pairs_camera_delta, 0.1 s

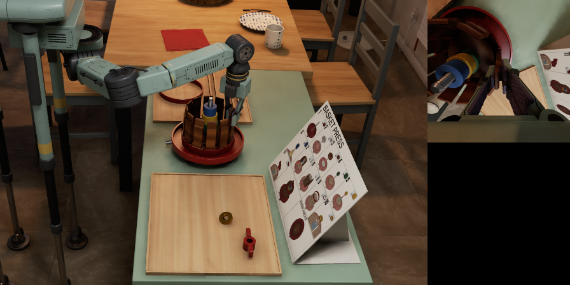R 59 -80 1861, -7 80 59, 91 30 -30, 11. Base. Camera 1187, 7 -80 -59

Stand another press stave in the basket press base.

position x=-1 y=+10 z=+8 rotation rx=+0.0 ry=+0.1 rz=-0.1 grip=-11
